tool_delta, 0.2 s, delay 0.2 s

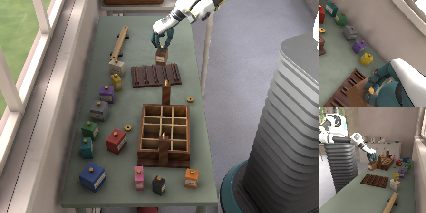R 11 851 1230, -4 100 -1, -97 -4 -25, 7, tips 15 35 124, 24 56 126, 6 57 126, -10 42 58, -22 41 52. Base. Camera 1030, 0 70 71, 100 0 0

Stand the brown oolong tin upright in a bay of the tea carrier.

R499497498500500500493t501508498i499497498m500497499r500500501l500500500 B520498546
